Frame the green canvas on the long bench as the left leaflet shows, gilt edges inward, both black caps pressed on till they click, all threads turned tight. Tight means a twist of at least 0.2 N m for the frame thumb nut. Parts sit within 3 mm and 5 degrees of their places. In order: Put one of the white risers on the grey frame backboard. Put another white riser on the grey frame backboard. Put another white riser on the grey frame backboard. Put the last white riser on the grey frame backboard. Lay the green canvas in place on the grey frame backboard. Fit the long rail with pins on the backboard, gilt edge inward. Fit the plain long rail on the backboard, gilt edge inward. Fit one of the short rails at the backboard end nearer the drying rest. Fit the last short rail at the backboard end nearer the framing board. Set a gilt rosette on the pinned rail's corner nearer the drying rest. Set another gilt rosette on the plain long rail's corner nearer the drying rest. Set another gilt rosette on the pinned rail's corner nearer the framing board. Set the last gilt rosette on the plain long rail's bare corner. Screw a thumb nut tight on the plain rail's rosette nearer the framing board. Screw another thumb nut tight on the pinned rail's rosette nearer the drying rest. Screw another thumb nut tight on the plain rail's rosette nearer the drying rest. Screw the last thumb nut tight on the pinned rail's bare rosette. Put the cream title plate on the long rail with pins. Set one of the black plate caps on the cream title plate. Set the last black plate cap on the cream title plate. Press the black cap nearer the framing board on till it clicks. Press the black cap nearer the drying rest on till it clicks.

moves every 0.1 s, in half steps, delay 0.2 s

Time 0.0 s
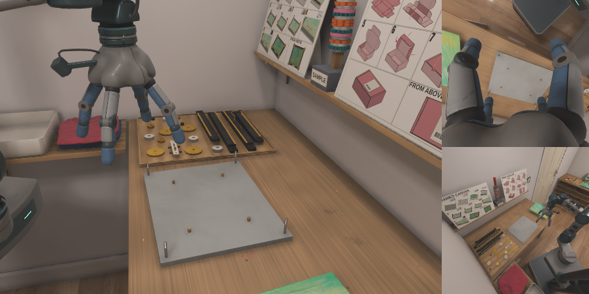C526 R460564397500600500513500599160t500407658i593500658m500593658r407500658e399508373

hold
R500494500e500494500
R500480500e500480500
R500462500e499464502
R500450500e495454504
R500448500e495452504
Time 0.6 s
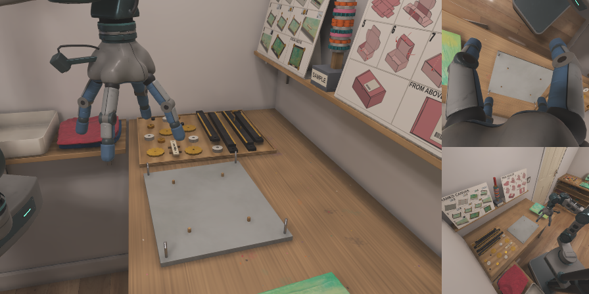C526 R460560397500600500513500599160t500407658i593500658m500593658r407500658e399504373

R500452500e501454498
R500466500e506464494
R500484500e505482496
hold
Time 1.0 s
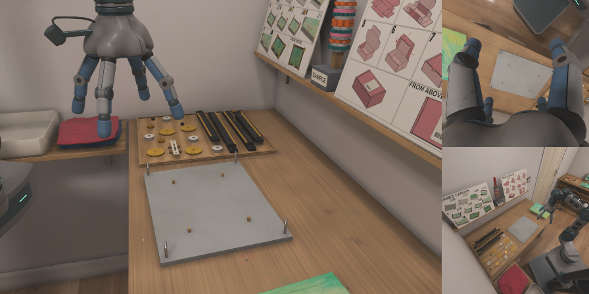C526 R460551397500600500513500599160t500407658i593500658m500593658r407500658e399496374

hold
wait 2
B500500502
B501500507
B502500516
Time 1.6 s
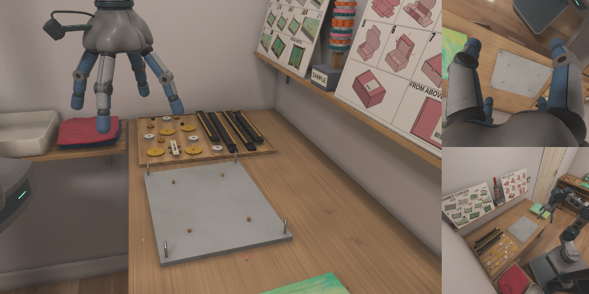C526 R460550397500600500513500599160t500407658i593500658m500593658r407500658e399494373

B503500526
B503500534
B504500541
B505500547
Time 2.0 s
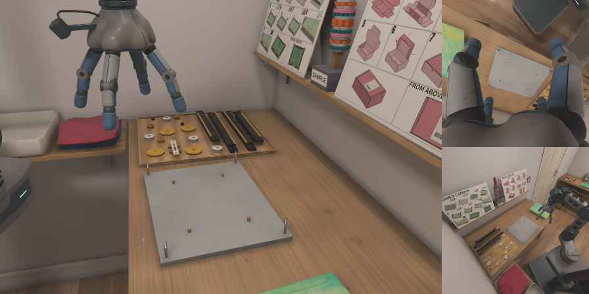C526 R461550403500600500507500600160t500407658i593500658m500593658r407500658e402494377

B506500554
R499500502 B506500560
B507500565
B507501570
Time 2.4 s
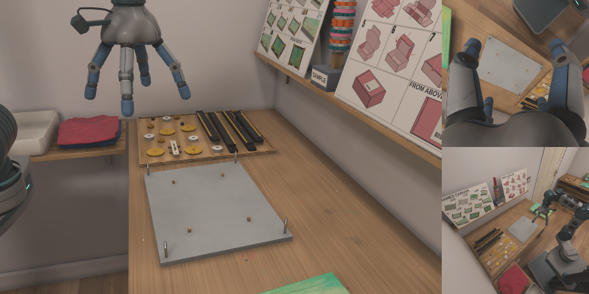C526 R461550421500600500492500600160t500407658i593500658m500593658r407500658e407494386

B508501574
R499498502 B508501578
B508501580
B508501582
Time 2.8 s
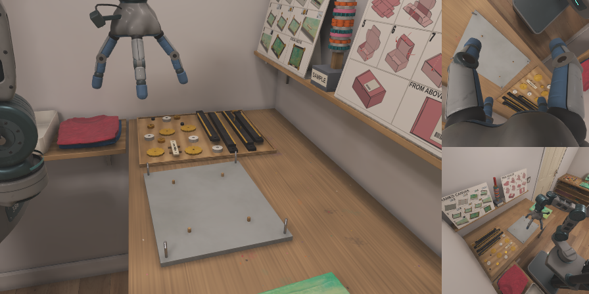C526 R456550446500600500471500596160t500407658i593500658m500593658r407500658e410494401

R500500500 B509501582
B509501581
B509501580
B508501579
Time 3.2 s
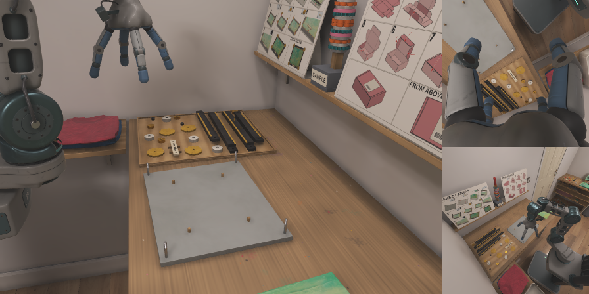C526 R444550472500600500448500585160t500407658i593500658m500593658r407500658e411494417

B508501576
B507501572
B507501567
B506501562
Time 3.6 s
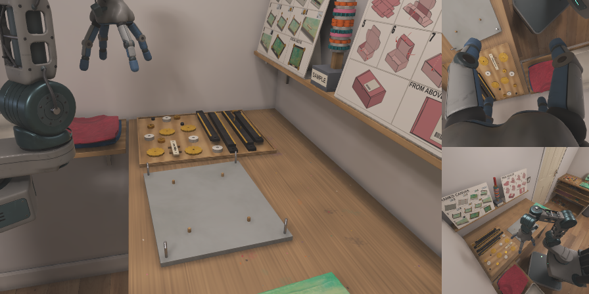C526 R428550491500600500431500572160t500407658i593500658m500593658r407500658e409494429

B506501557
R501500498 B505501551
B505501544
B504501536
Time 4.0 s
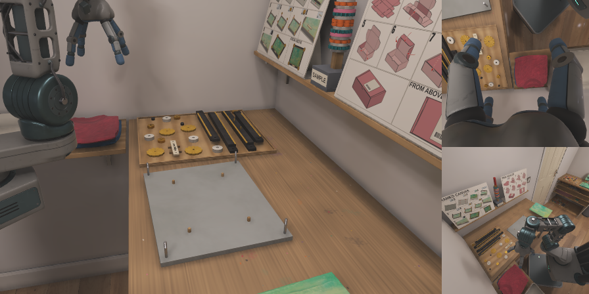C526 R411550506500600500418500558160t500407658i593500658m500593658r407500658e404494441

B503501528
B502500520
R503500499 B501500512
B502500505
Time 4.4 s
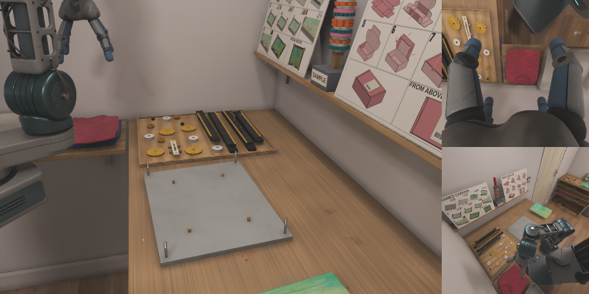C526 R399550513500600500412500547160t500407658i593500658m500593658r407500658e400494448

B511501501
B526500500
R502502505 B539500497
B546500496
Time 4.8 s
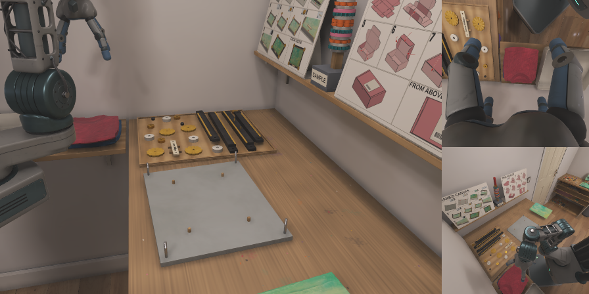C526 R398550516500600500411500545160t500407658i593500658m500593658r407500658e401494453

B544500497
B533500498
B517500498
B505500495
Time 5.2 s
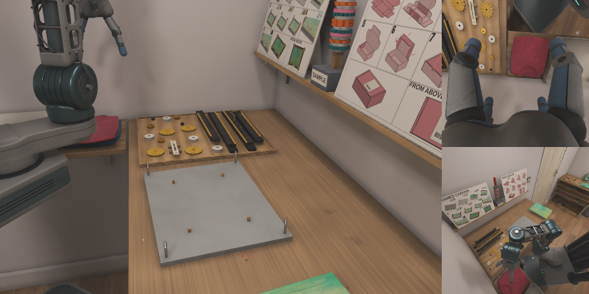C526 R407550532500600500411500545160t500407658i593500658m500593658r407500658e408494467

B501500488
B503500479
B505500467
R503500499 B506500456
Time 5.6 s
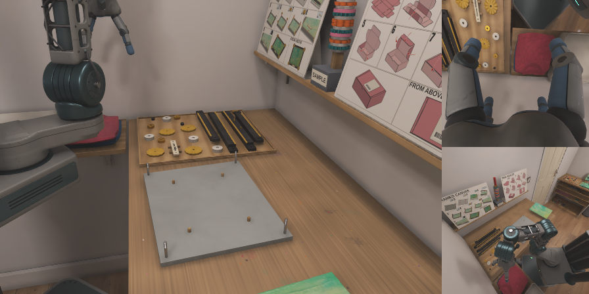C526 R412550535500600500412500548160t500407658i593500658m500593658r407500658e412494469

B508500447
R503500499 B509499439
B510499432
B511499426
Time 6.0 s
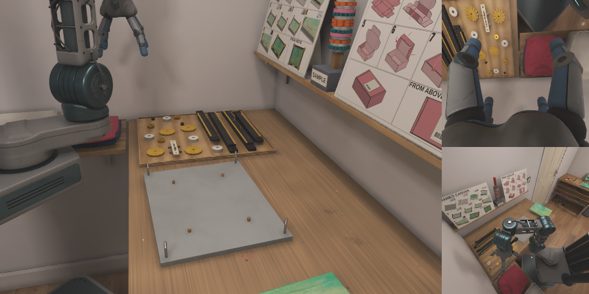C526 R426550531500600500418500558160t500407658i593500658m500593658r407500658e418494467

B512499423
B512499420
R501500498 B512499420
B512499421
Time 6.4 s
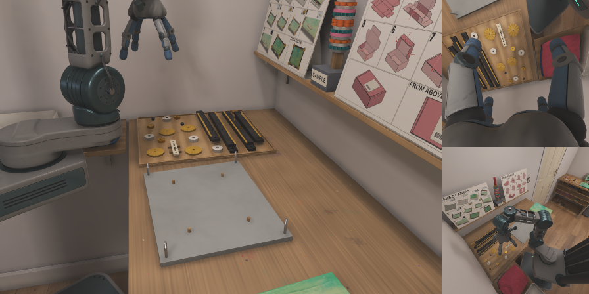C526 R453550519500600500435500576160t500407658i593500658m500593658r407500658e431494457

B512499424
B511499428
B510499434
B509499441
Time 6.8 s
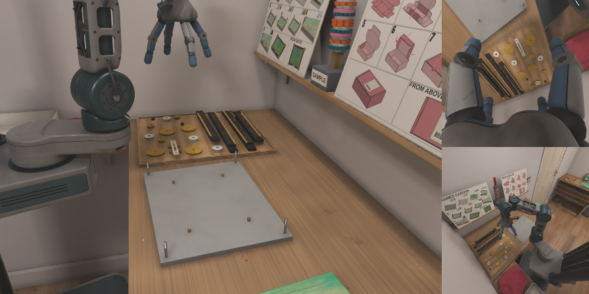C526 R473550504500600500452500588160t500407658i593500658m500593658r407500658e437494449

B507499450
R499500502 B506499460
B505500470
B503500481
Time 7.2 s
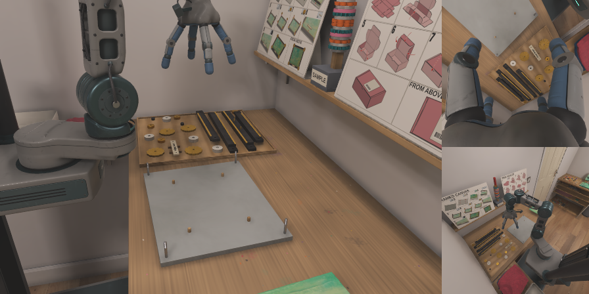C526 R488550487500600500469500595160t500407658i593500658m500593658r407500658e442494440

R499498502 B501500491
R496498503
hold
hold
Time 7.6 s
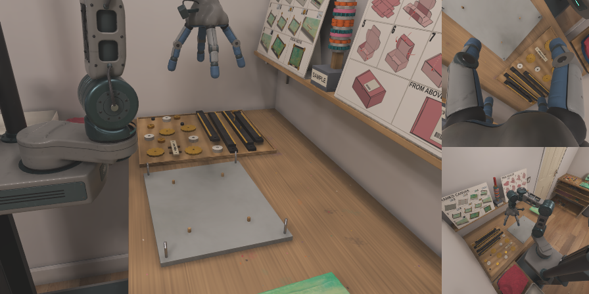C526 R492550480500600500475500597160t500407658i593500658m500593658r407500658e444494436

hold
R487502536500520500500t500503500i497500500m500497500r503500500e520504505
R474508575500538500500t500512500i488500500m500488500r512500500e537508516
R469518593500546500500t500512500e548516529
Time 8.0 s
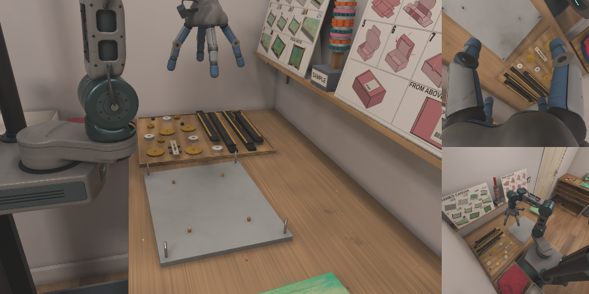C526 R492550481500600500477500597160t500407658i593500658m500593658r407500658e445494437

R468528590500546500500t500511499i489500499m500489499r511500499
R469538584502544501500t500511499i490500499m500490499r510500499
R472548578502540501500t500512500i489500500m500489500r511500500
R474558570502534501500t500513500i488500500m500488500r512500500
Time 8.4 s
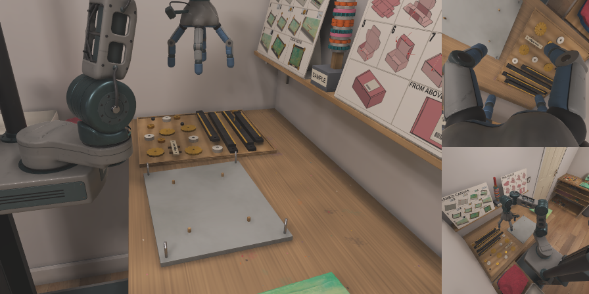C526 R486553498500600499505501600142t500420658i581500658m500581658r419500658e452497442

R477564561503530499500t500513500i488500500m500488500r512500500
R482570549503526499500t500512500i488500500m500488500r512500500
R486572541503522499500t500512500i488500500m500488500r512500500
R490574534502518501500t500512500i488500500m500488500r512500500
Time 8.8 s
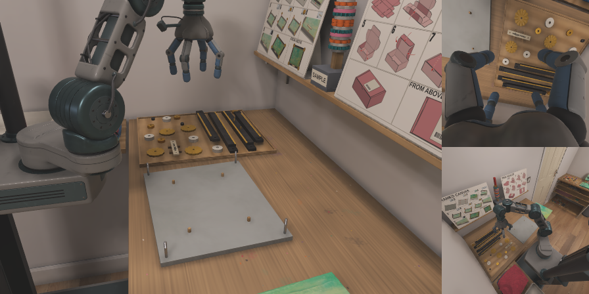C526 R481565513500600499530501595112t500436657i567500657m500567657r433500657e456508452

R492576527502514501500t500512500i488500500m500488500r512500500
R492576523502512501500t500512500i488500500m500488500r512500500
R494574519501510498500t500512500i488500500m500488500r512500500
R494572515501508498500t500512500i488500500m500488500r512500500
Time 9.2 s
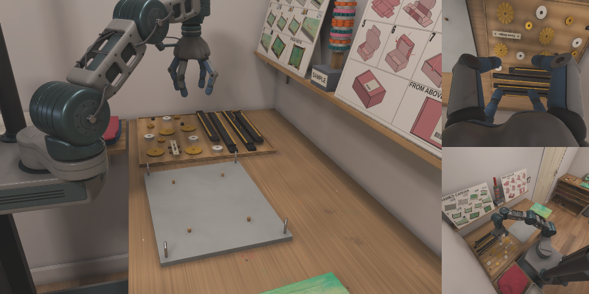C526 R478583521500600500544501590078t500454657i551500658m500551658r449500658e457528459

R496572511500506500500t500505500i488500500m500488500r512500500
R497570510502504501500t500505500i489500500m500489500r511500500e506570510
R498570508t500508498i490500497m500490497r510500497
R500570504500502500500t500502500i497500500m500497500r503500500
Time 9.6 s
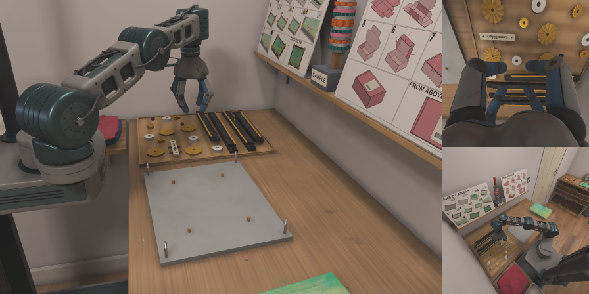C526 R477598524500600499550501587052t500466657i537500658m500537658r463500658e457543462

R499564502t500507498i487500496m500487496r513500496
R500558500t500498501i501500501m500501501r499500501
R500548500
R500528500
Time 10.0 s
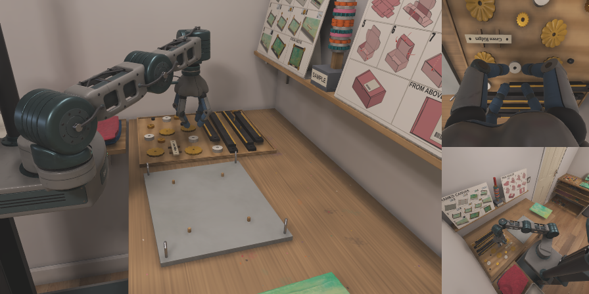C526 R477610525500600500551500586039t500471657i529500656m500529656r471500656e457554463

hold
R500500500
hold
hold
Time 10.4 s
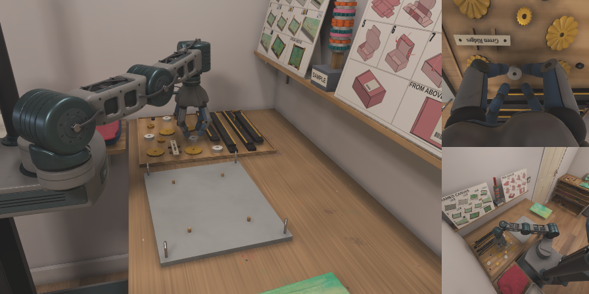C526 R477617525500600500550500586043t500469657i531500657m500531657r469500657e457561463

R500514500
R503530499500502500500
R503536499
R501530498
R498516499
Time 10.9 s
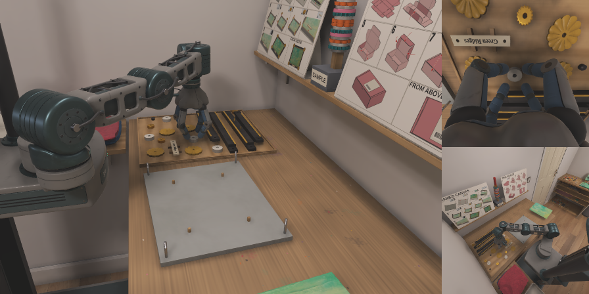C526 R477621525500600500551500586043t500469657i531500657m500531657r469500657e457565463

R498506499
hold
R500506500t500499500
hold
hold
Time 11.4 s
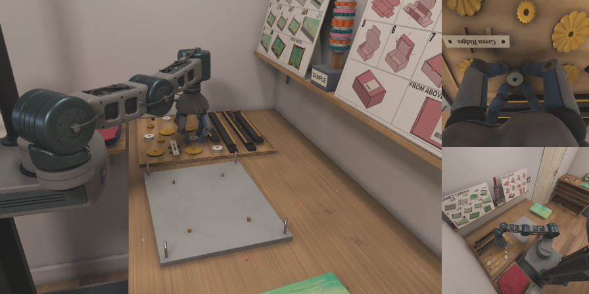C526 R477623525500600500551500586044t500469657i531500657m500531657r469500657e457567462

Rt500504500i496500500m500496500r504500500
hold
Rt500504500
Rt500504500i495500500m500496500r505500500
Rt500504500m500496500
Rt500504500i494500499m500496500r506500499
Rt500499500i493500499m500501500r507500499
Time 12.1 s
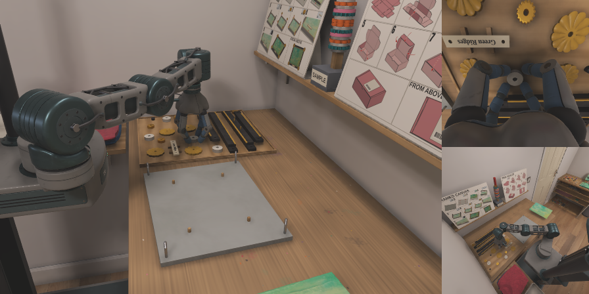C526 R477623525500600500551500586034t500474657i531500658m500527657r470500658e457567462

R500508500500500500500t500499500m500501500r507500499
Rr501500500
R504508497i493500499
hold
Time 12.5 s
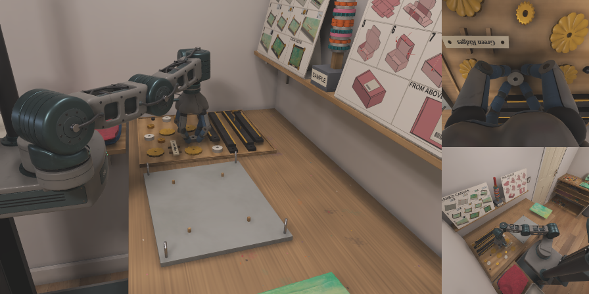C526 R477623525500600501551500586034t500474657i529500658m500527658r474500658e457567462

Ri493500499
Ri493500499
Ri492500499
hold
Rt500504499i492500497m500494498r507500498
Rt500509496i483500492m500485494r515500493
Rt500514493i475500487m500478489r522500489
Rt500514493i476500488m500478489r521500489
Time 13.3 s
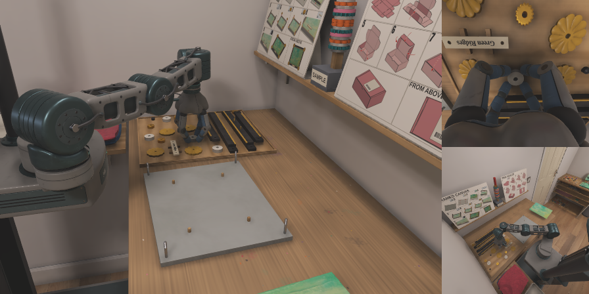C526 R477623525499600501551499586032t500475657i527500659m500526657r475500658e457566462

Rt500513494e483508493
hold
Re474508490
R503506499
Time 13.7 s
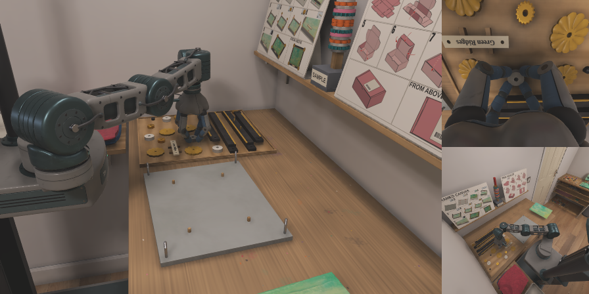C526 R477623525499600501551500586028t500477656i525500657m500524657r477500656e456567462

R501506498e472510493
Re472508496
Re474510497
hold
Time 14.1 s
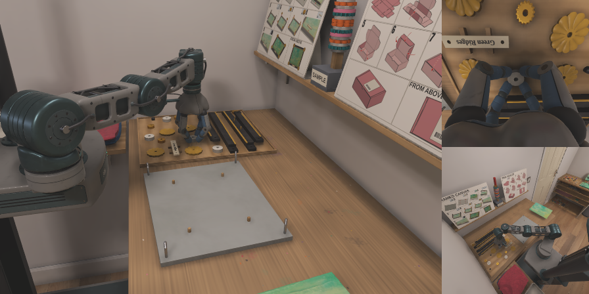C526 R477623525499600501551500586028t500477656i524500657m500524657r477500656e450566460

Re480510503
Re477508503
hold
hold
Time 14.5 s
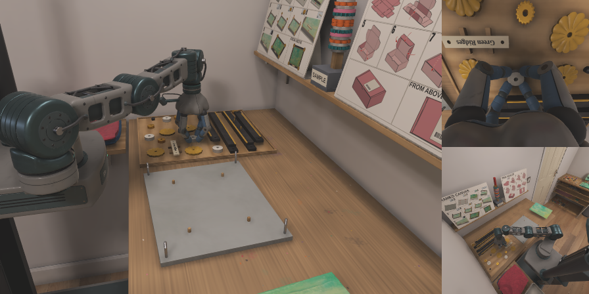C526 R477623525500600501551500586028t500477656i524500657m500524657r477500656e448566460

Ri478500490m500478489e492464502
Re492428502
Re496428503
Re502436501
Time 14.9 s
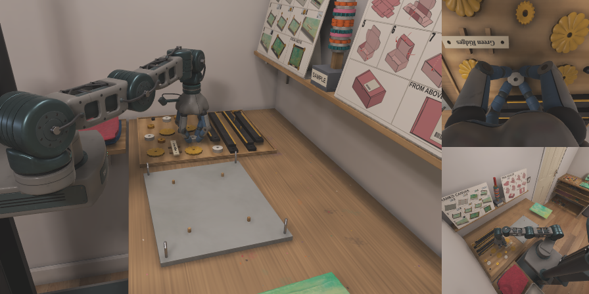C526 R477623525499600501551500586028t500477656i524500657m500524657r477500656e445557460

Re507440504
Re510444506
Re510450506
Re512448507
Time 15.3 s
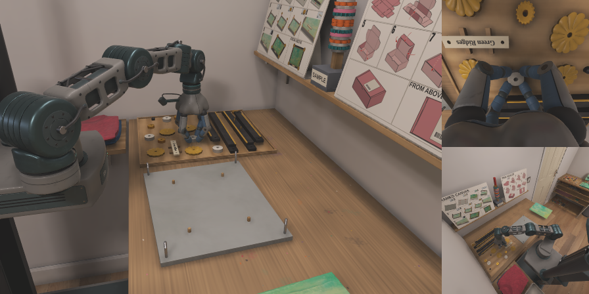C526 R477623525500600501551500586028t500477656i524500657m500524657r477500656e446547461

Re515450511
Re515454513
Re515454513
Re516452516
